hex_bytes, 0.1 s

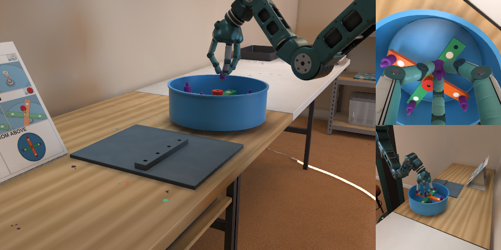R 115 224 1245, -8 99 6, 89 10 -44, 16, tips 0 -15 151, 15 9 152, -14 8 151. Base. Camera 370, 0 31 95, 100 -1 0

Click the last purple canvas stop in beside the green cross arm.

8688338477A87E986CFE4800800800800800800800800800800800800
